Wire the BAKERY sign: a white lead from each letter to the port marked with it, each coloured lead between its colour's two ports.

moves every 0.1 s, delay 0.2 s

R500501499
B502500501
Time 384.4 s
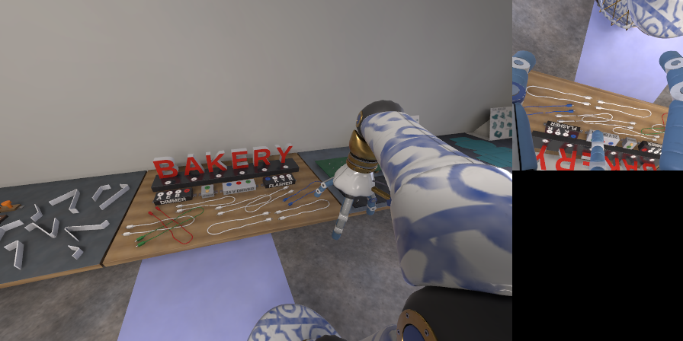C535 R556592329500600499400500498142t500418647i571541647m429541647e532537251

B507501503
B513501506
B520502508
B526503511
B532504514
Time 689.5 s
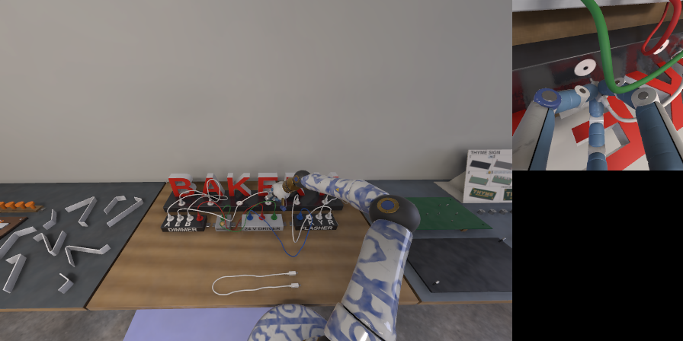C535 R517658412453579540427440532005t500492644i511503646m489505645e581583319

R500508500497499501500t500513492i472491481m525488483
R500510500496500501500
R500508500497500501500i472490480m525488482
R500505500
R500503500i472491480
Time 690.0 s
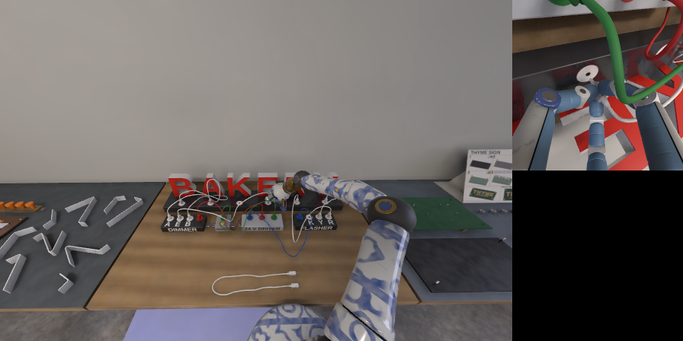C535 R517661412452580536427440534005t500492643i511503646m489505645e581585320

hold
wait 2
R500501501
R500503501
R500505501
R500506500
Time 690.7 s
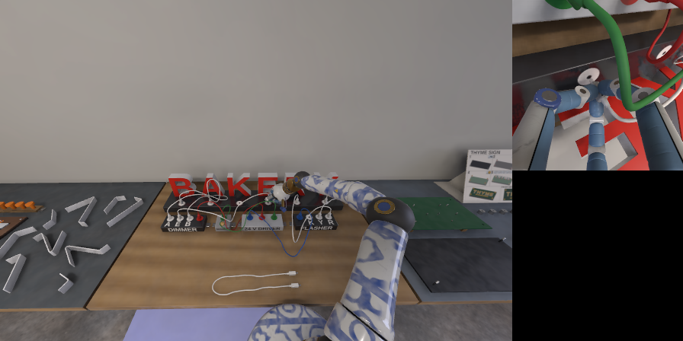C535 R517662412451580536428440535005t500493643i511503646m489505645e581586321

R500506500
R500507500e502505502
R500509500e502506502
R500511500t500511494i472491481m526487482
R500512501
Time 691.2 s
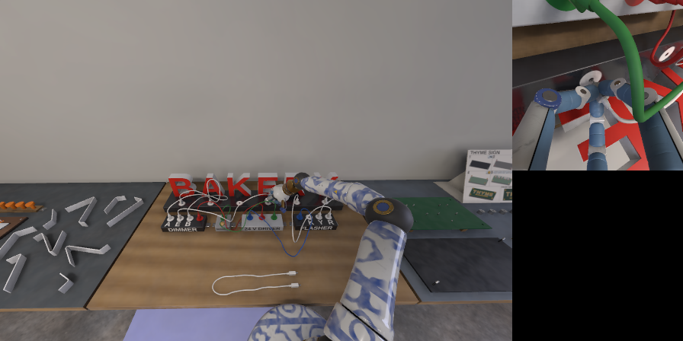C535 R517664413451579536428440534004t500494643i511504646m489505645e582588322

R500513501t500511493i474486481m525487482
R500515501
R499500502
R498497502
hold
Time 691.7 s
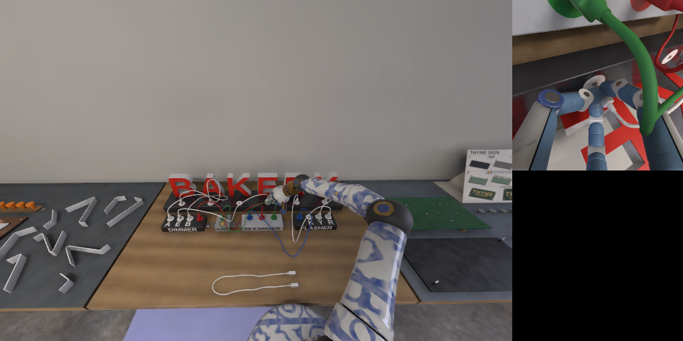C535 R517666413451579536428440534000t500499639i511505646m489504645e582589322

hold
hold
hold
R500500500499500500500
R501500500497500501500
R501500499495501501500
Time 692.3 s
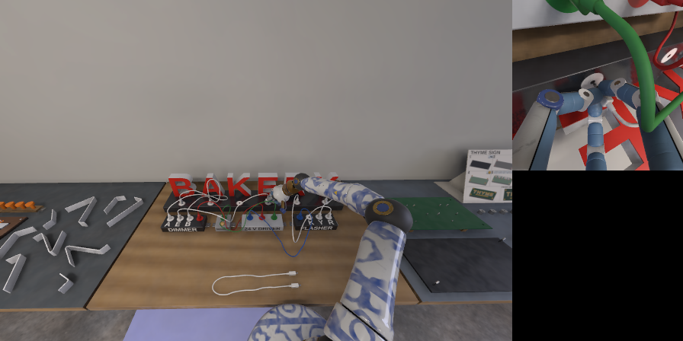C535 R517665413451580536428440535000t500498640i511503646m489502645e582588321

R501500499494501501500
R501500499
R501502500498500500500
R501503500
R500504500
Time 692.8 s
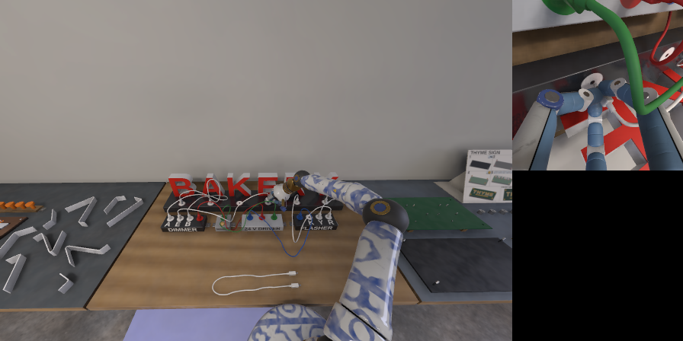C535 R517664412450581530429442539000t500498640i511503646m489502645e581590323

R500504500
R500505500
R500505500
hold
R500501500
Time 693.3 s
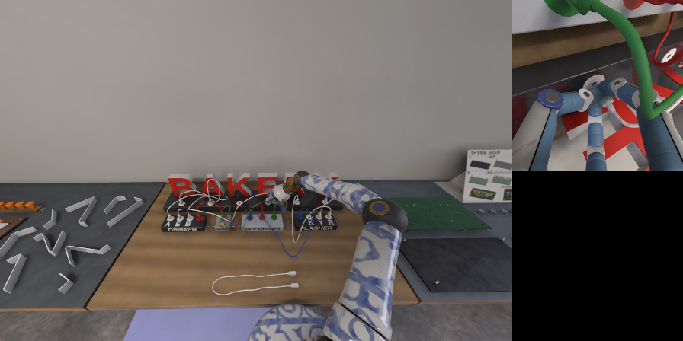C535 R517665412451582530429442540000t500498640i511503646m489503645e581590323

hold
hold
hold
hold
hold
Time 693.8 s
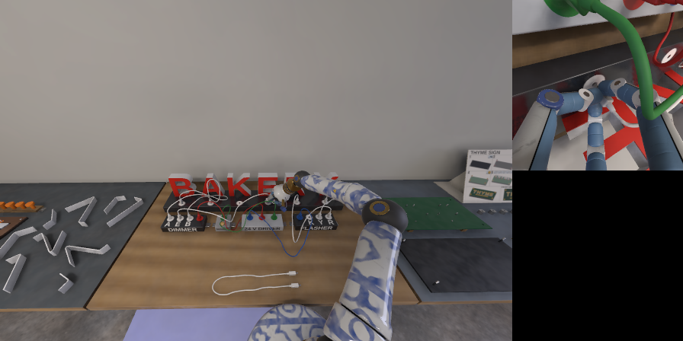C535 R517665412451582530429442540000t500498640i511503646m489503645e581590323

hold
R501500499
R501501499
hold
R500504500
R500506500
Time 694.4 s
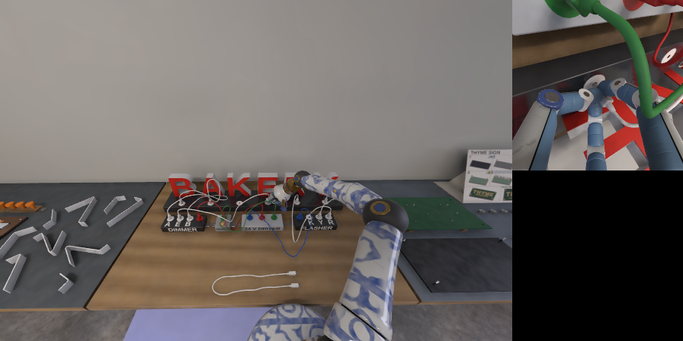C535 R517665412451582530429442540000t500498640i511503646m489503645e581590323

R500507500
R500507500t500507496
R500508500
R500509500
hold
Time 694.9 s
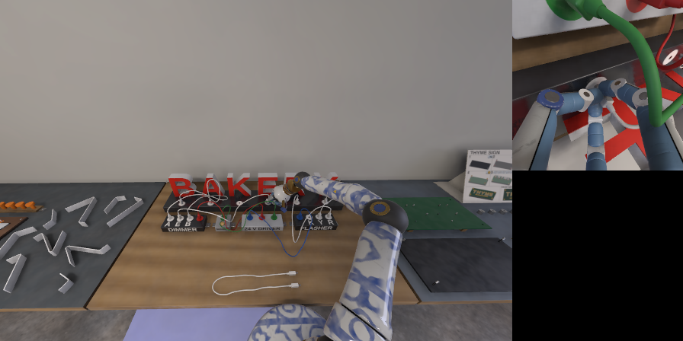C535 R517666412450581530429442540000t500499640i511504646m489503645e582590323

R499508501
R499501501
hold
hold
hold
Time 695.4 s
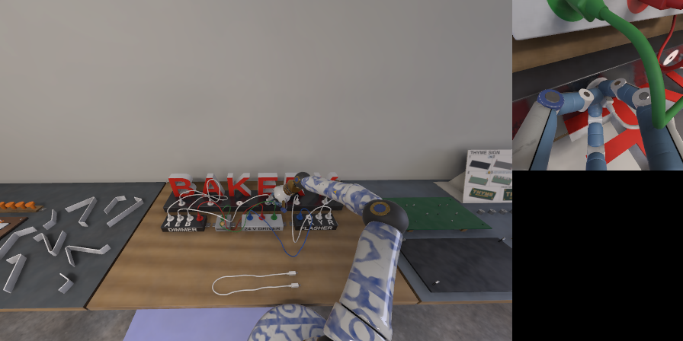C535 R517666412450581530429442540000t500499640i511503646m489503645e582590323

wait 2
R500504500
hold
R500506500
R499507501
R499508501
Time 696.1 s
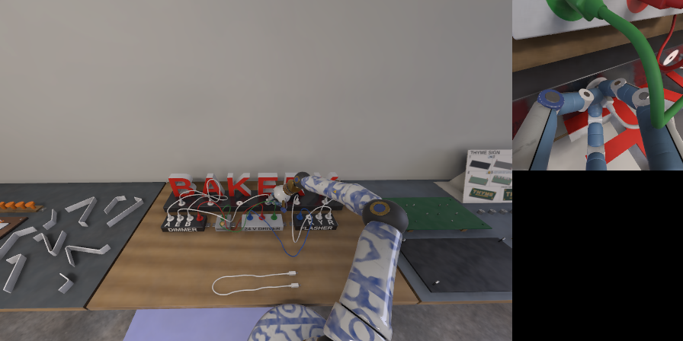C535 R517666412450581530429442540000t500499640i511504646m489503645e582590323

R499508501
Rt500505497
R499508501
hold
hold
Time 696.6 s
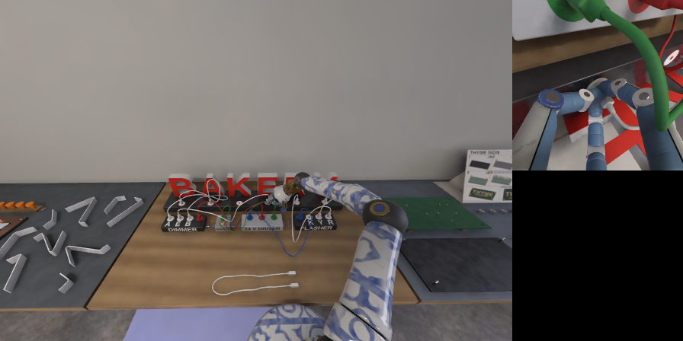C535 R517666412450581530429442540000t500499639i511504646m489503645e582591323

R499505501t500503499i486493492m514494493
R500502500500500500500t500500501i499500500m501500500
R500501500t500499500i501500500m499500500
R499499501499500499500t500498500i501501500m499501500
R496493502495500493500t500497499i501501499m499501499
R495487503492500487500t500497500i501501499m498501499
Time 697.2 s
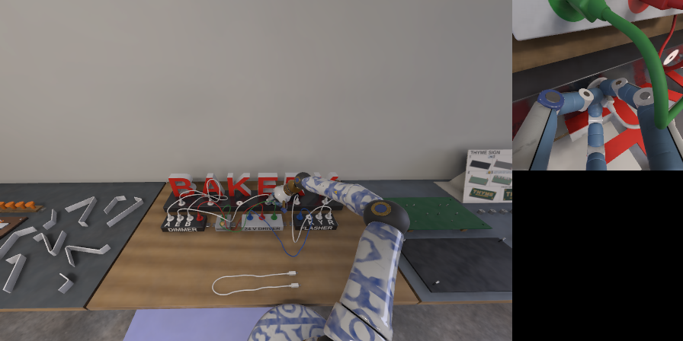C535 R518666412450581531429441540003t500498640i512505647m487504646e582591323

R494486503490500484500i501501499m498501499
R494489504490500483500
R494492504490500483500t500499500i501501500m500501500
R494493503490500484500t500494503i502502500m500502501
R496496501494500489500t500491505i502503501m499503502
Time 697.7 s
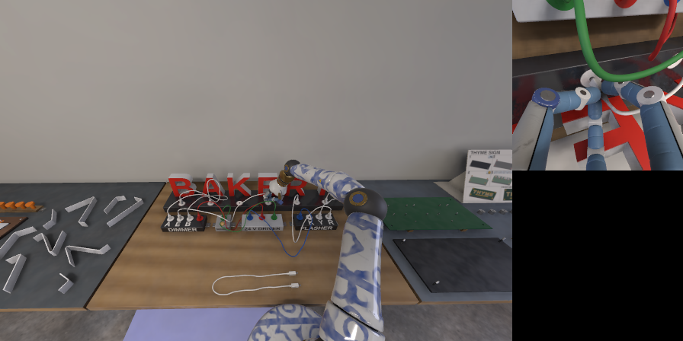C535 R516661413471594517418467547008t500495640i514506645m485505645e562584330

Rt500490506m499503502
Rt500492504
Rm500502500
Rm500501500
hold
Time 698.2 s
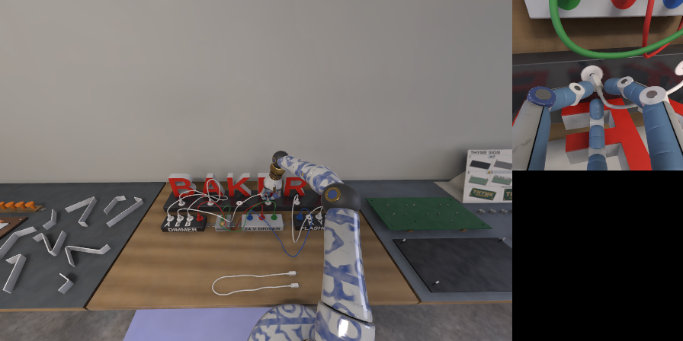C535 R515659413483598510415481548018t500485646i516509646m484508647e555585333

R499502501499500499500t500504500i496498500m504498500
R496503503498501497500
R495503503498501497500t500504500i496498500m504498500
Rt500504500i496498500m504498500
Rt500499500i496498500m504498500
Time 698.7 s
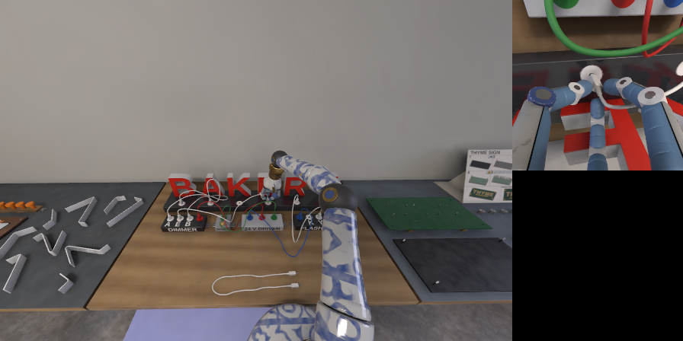C535 R515660414485599508415483549015t500485646i514508647m487508647e553586334

Rt500499500i496498500m504497500
R501502500i495498500m504497500
R503502498i495498500m504497500
R504502497i499500499m501500499
R504503497t500506497i492495495m508496495
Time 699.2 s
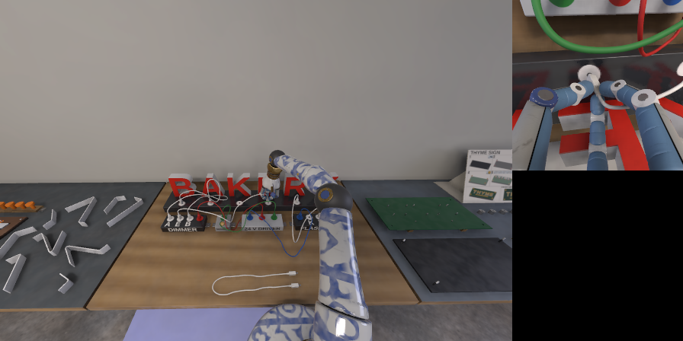C535 R514660414487599508414485549007t500486646i509505647m491505647e552586334

R504505497t500511495i486492491m515492491
R503507498t500514493i481489488m519489488
R501509499i482490488
R501511500
R502513499
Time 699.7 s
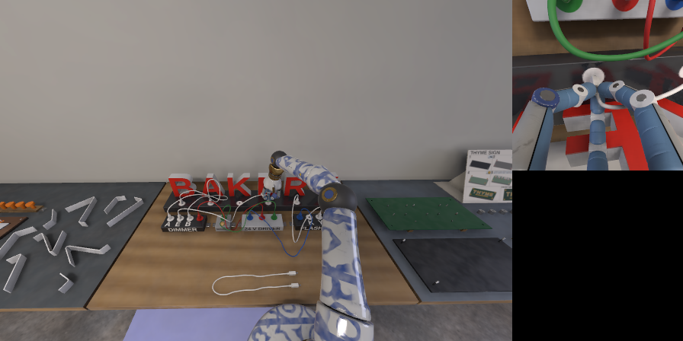C535 R515660413486599508415484549002t500490645i508504646m493504646e554585334

R502515499
R502514500m517489488
hold
hold
hold
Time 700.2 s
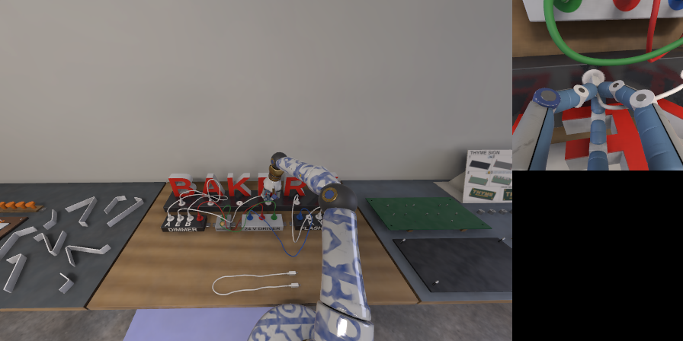C535 R515661414486599509415483549002t500491644i508504646m494505646e554586334

R501507499t500508496i484491490m515490490
R500502499499500500500t500501499i494497495m505496495
R500501499t500492501i505504499m493503499
R500500499t500489502i510506500m489505500
Rt500489502i511507501m487506501
Rt500494501i508504501m492504501
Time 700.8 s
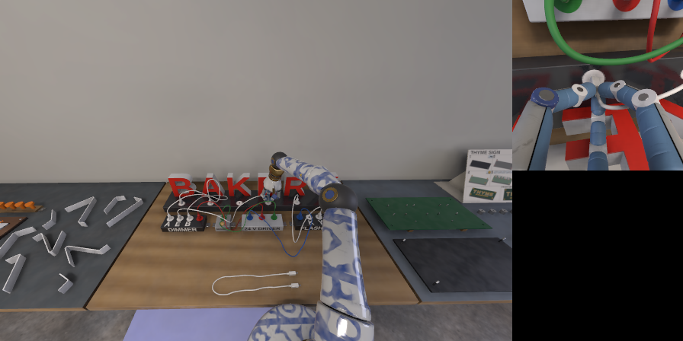C535 R515661413485599508415483549007t500487645i509505645m491506645e554585333

R500500500t500498501i503502501m497502501
hold
R500498500t500501500
R500496500
R501492499
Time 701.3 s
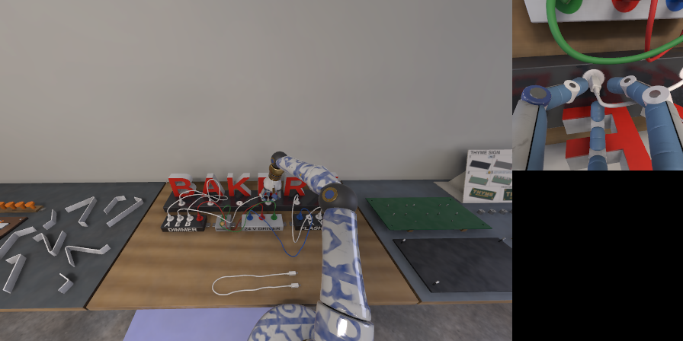C535 R515660413486599508415484549027t500479647i518511647m482511647e554585333

R502487499
R503479498
R504470495500500499500
R505462486498498496500
R504460473496495492500
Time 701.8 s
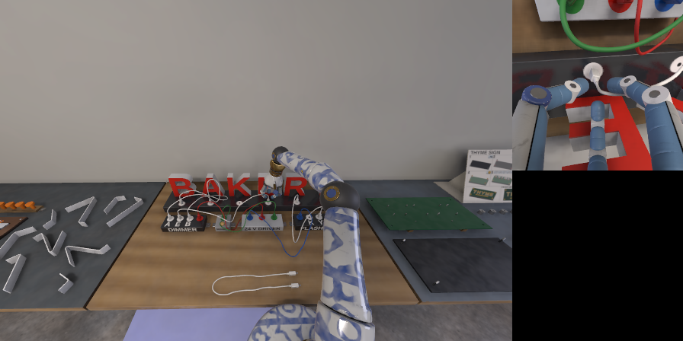C535 R516652412486599508415484549026t500480647i518511647m482511647e554583332

R499472455494492487500
R496487439492490483500
R494498431490488480500
R493503429490487477500e484472477
R493507428491486475500e480476479
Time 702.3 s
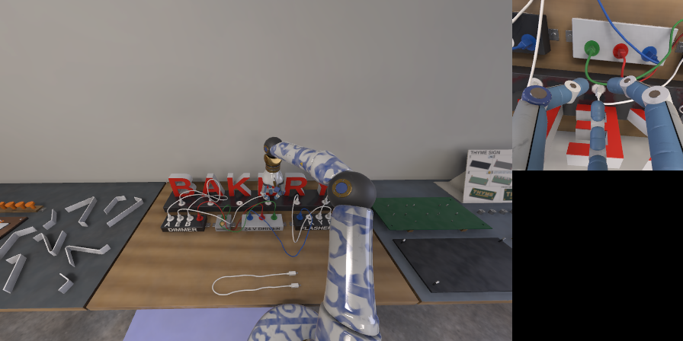C535 R517638391506600499408506539026t500480647i518511647m482511647e552567322

R493511429492485474500e476480481
R494516429493485474500e473485485
R494521431495486475500e471491492
R494527432496488477500e470498499
R495533436497489479500e468507508
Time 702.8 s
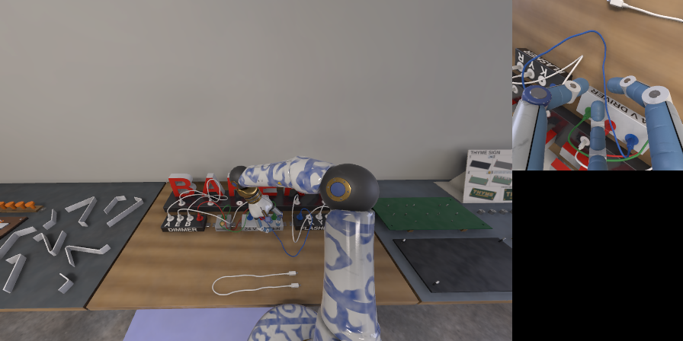C535 R515644350554584495416554509026t500480647i518511647m482511647e538554310

R500540449498491483500e462512511
R505544463499493487500e448507499
R507536479499496492500e453503490
R505524491e471501491
R504513498e489500496
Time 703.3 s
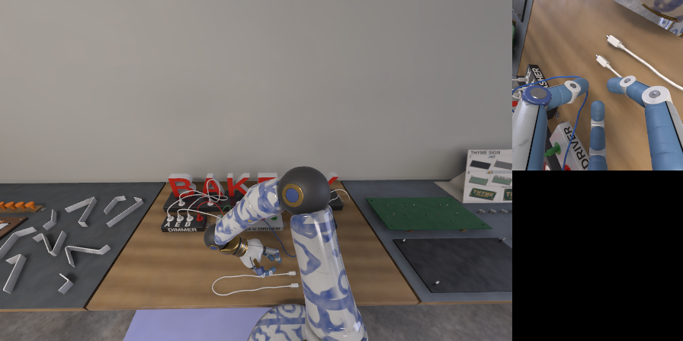C535 R516662327576565503435576497026t500480647i518511647m482511647e517557310

R502506500500500501500
hold
hold
R506504500
R513507500
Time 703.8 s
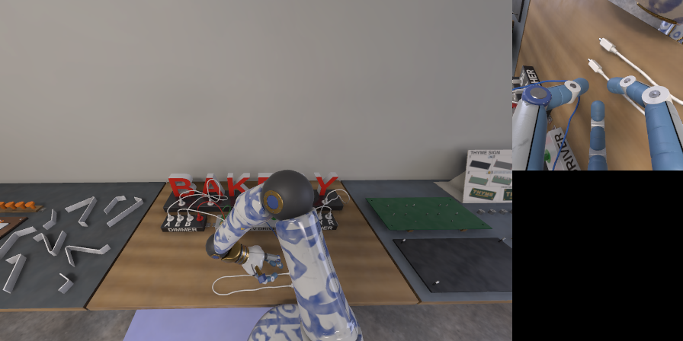C535 R517665327576565503435576497026t500480647i518511647m482511647e513557310

R522511501e502498498
R528515502e499497497
R527517501e496499497
R522516501e493501498
R514513500e492502498
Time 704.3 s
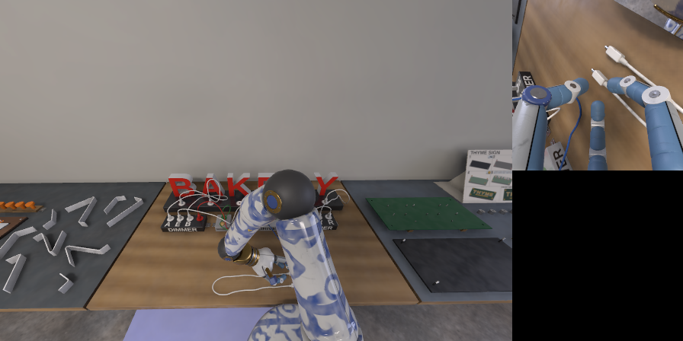C535 R528671327575566503435576497026t500480647i518511647m482511647e513557309

R508510500e492502499
R504508500e493501499
R502505501e495501499
R501503500
hold
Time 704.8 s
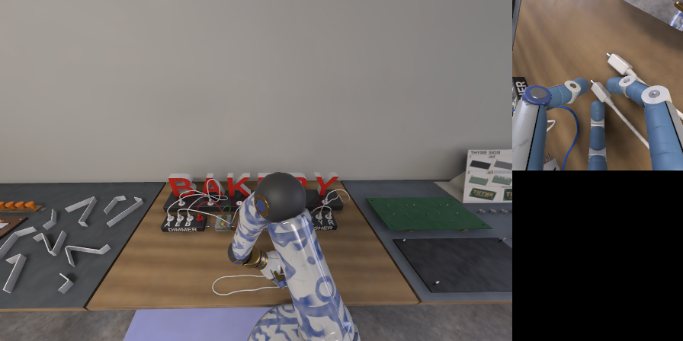C535 R533675327575566503435576497025t500480647i518509646m482510646e509558309

Ri500502500
hold
Rt500503500i498501501m502500501
Rt500505500i496500501m504499501
Rt500505500m504499500
Rt500505500i495499500m505498500
R500502500t500501499i498500499m502500499
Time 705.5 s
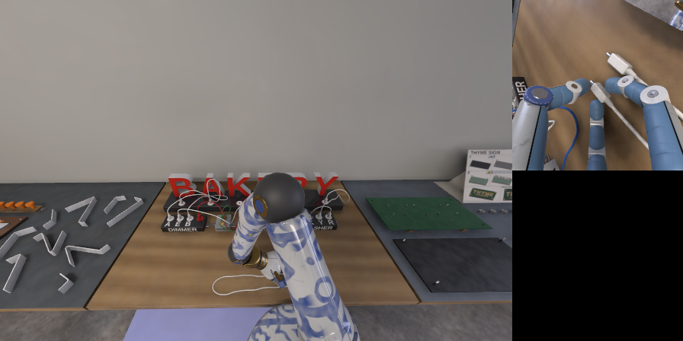C535 R533675327575566503434575497021t500482647i517508647m484508647e509558309

Rt500504498i494498497m506497497
Rt500507497i490496495m510495495
Ri490495495m510495495
Ri491496496
hold
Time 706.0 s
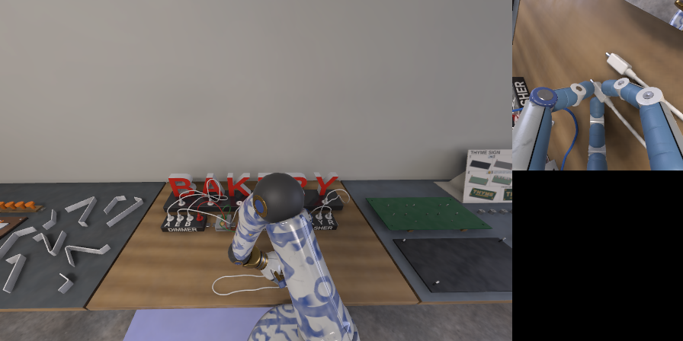C535 R533676327575566503435576497010t500488645i512506645m488506646e509558309

hold
hold
R500502500
hold
hold
R500499500
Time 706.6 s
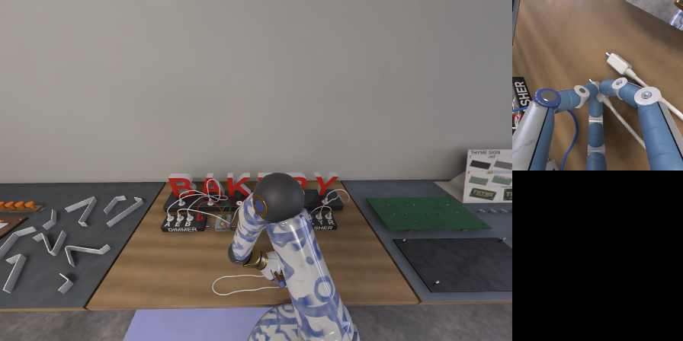C535 R533676327575566503435576497006t500492644i512504645m488504645e509559309

R501497500
R501493500
R500489500i491499496
R500482500
R500478500
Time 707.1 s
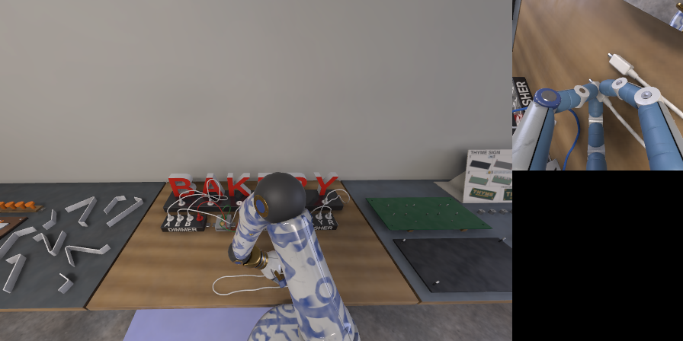C535 R533673327575566503434575497006t500492644i512504645m488504645e510556307

R500480500
R500485500
R501492500
R501498500500500500500
hold
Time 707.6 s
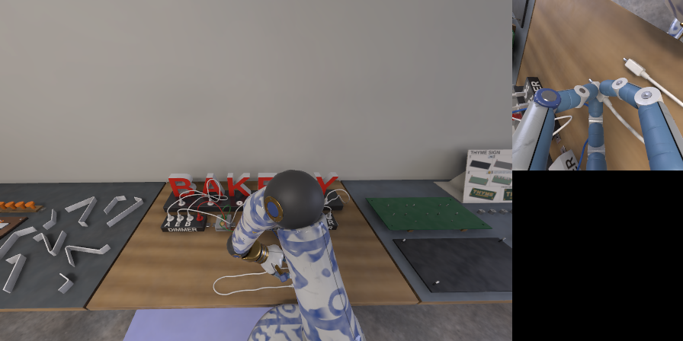C535 R533664327575566503434575497006t500492644i512504645m488504645e514551301

hold
R506497504500502502500t500502499i489497495m512497495
R514491510500504507500t500508496i482493490m518493490
R526482518501508515500t500510494i480492487m520492487
R535475525502513522500m520492487
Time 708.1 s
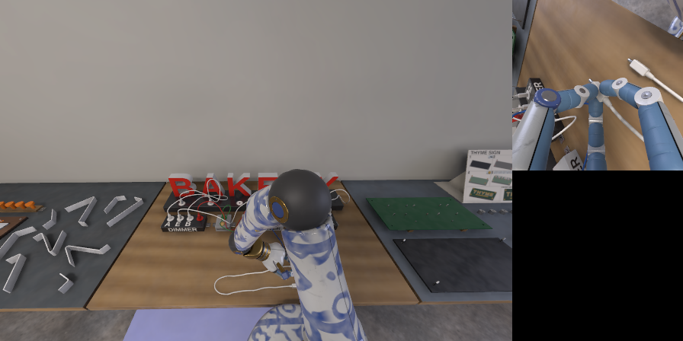C535 R534662328574568502432574498006t500492644i512504645m489504645e516550300

R540473528503516528500t500507495i480493487m521493487
R539476529505516530500t500506496
R529483522506512522500
R517490514505508514500i479493488
R510495510503505509500t500506497
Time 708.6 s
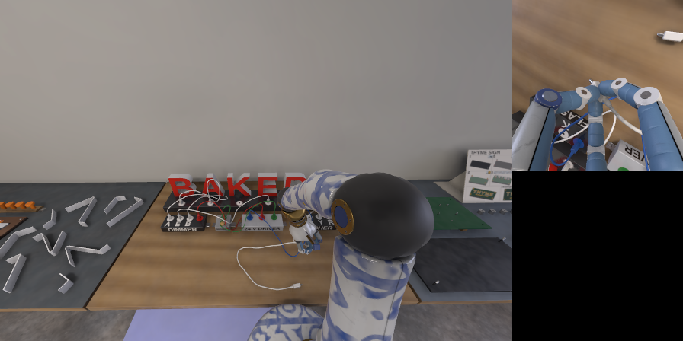C535 R551651341536593492410537522003t500494642i511503645m489503645e534541285

R510497509503505508500
R510497509503505508500i479494487e511500499
R510497508503505509500e520500499
R510497508503505510500e529502498
R512497511505506511500m522494487e538504496
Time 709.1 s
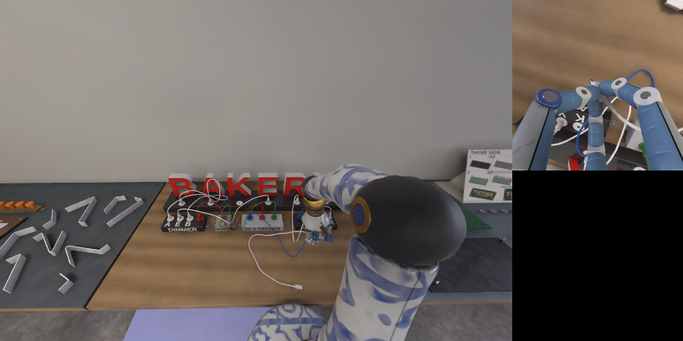C535 R556648346519598495408519533003t500494642i511504645m489503645e539540282

R515496515506508513500e544507494
R516496517507509514500t500505497i478494487e546510493
R516497518508509515500e546512492
R518499525512512519500e557520490
R523502536516516524500e570532489
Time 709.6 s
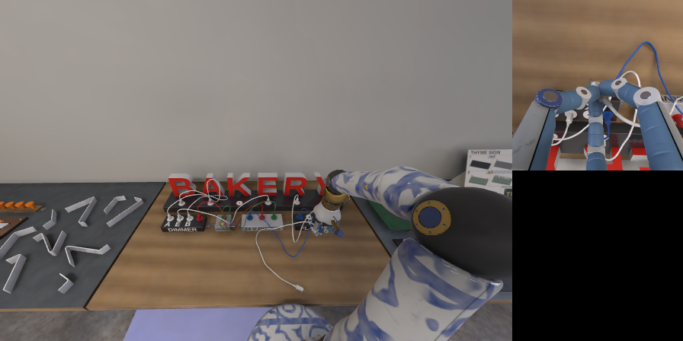C535 R563645355494600506412492547003t500494642i511504645m489503645e564544280

R524508546520518526500e577547489
R520515551521517525500m522494486e576560492
R508522547518513519500i478495486e560561501
R496529539512509511500e540552511
R487528528506505505500e522538517
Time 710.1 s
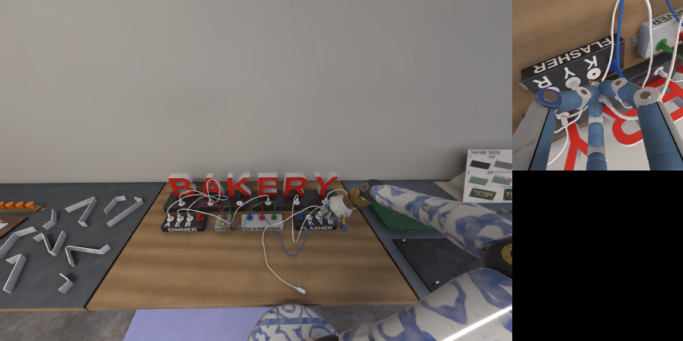C535 R571650378462583541440444558003t500494642i511504645m489503645e599569277

R487524519m523495486e510524517
R490517511501500500500t500504498e503513513
R494510506
R497505502t500508496i480491488m520491488
Rm520491487
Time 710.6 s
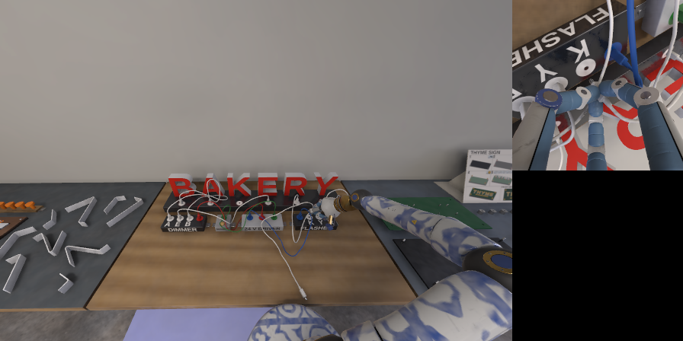C535 R567659388460579547445438557003t500494642i511504645m489503645e606581283

R499502500t500508495
Rm521491487
hold
Rt500508495
R500502500t500511493i476490484m524490484
